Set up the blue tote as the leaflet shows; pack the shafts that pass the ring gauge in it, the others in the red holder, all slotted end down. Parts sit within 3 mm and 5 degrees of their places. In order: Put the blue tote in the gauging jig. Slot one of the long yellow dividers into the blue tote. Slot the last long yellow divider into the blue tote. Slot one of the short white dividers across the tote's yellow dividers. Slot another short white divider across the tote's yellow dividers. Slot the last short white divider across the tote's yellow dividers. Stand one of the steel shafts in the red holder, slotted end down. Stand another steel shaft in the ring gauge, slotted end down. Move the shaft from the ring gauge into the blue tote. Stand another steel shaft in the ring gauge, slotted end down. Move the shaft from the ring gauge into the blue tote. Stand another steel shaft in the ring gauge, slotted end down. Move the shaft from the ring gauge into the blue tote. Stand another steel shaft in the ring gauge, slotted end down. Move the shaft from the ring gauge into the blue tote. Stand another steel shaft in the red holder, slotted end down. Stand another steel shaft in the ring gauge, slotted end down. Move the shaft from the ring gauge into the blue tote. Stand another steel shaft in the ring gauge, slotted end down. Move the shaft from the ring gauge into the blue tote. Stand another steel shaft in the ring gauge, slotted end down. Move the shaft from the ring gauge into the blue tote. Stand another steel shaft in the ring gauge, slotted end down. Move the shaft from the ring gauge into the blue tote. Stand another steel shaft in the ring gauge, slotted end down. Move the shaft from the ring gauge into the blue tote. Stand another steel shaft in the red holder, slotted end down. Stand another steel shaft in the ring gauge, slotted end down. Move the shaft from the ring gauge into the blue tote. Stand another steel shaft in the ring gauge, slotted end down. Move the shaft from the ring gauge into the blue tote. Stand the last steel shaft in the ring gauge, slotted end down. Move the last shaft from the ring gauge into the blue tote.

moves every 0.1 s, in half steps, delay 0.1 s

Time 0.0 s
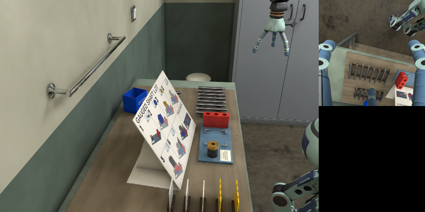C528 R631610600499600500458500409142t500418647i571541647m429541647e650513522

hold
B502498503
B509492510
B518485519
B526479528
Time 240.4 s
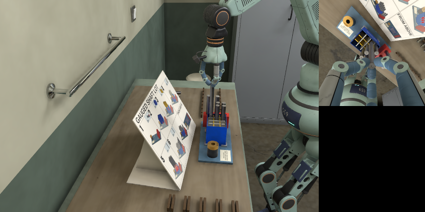C528 R548615518500600500491500600009t500487646i511506646m489506646e624523548

R500554497
R500576500
R501582501
R500574500
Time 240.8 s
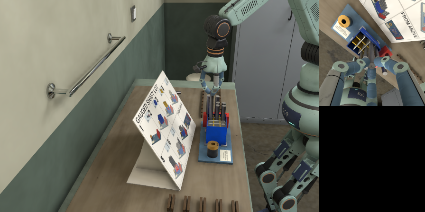C528 R548627518499600503491497600009t500487646i511506646m489506646e621525546

R500552500
R501528501
R501514501
R500510500
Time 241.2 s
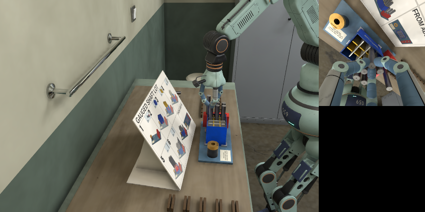C528 R548639518499600503491497600009t500487646i511506646m489506646e617529545

hold
hold
Rt500501497i491496494m506496497
Rt500492499i506503500m501500500
Rt500493498
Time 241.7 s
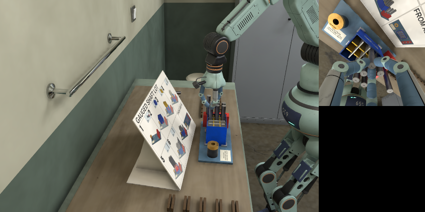C528 R548640518499600502491498600010t500487646i511506646m489506646e616529544

Rt500492498i505504499m501501500
R500502500t500497500i504504500
Rt500501501i501501500
Rt500504502i499500501
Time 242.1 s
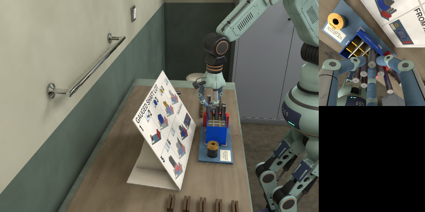C528 R548640518499600502491497600020t500478644i517510645m489506646e616529544

Ri498499501
hold
Ri499499500
hold
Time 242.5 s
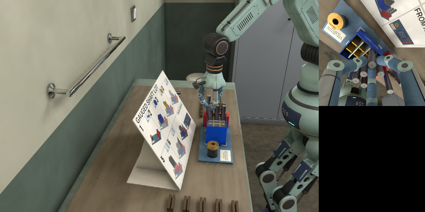C528 R548640518499600502491497600017t500482646i516510647m489506646e616529544

hold
R500474500t500493501i506503500m487507500
R499448504500496500500m485509500
R493442518500482500500i505503500m489506500
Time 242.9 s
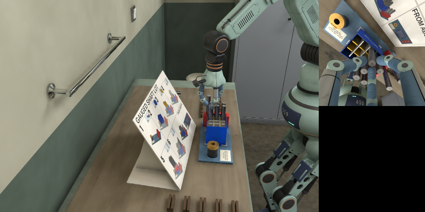C528 R548636518499600502491497600024t500478646i518510646m484509646e617529545

R486452537500466497500m496502500
R478470554500452497500m501499500
R472486568501440499500
R470500575501436499500
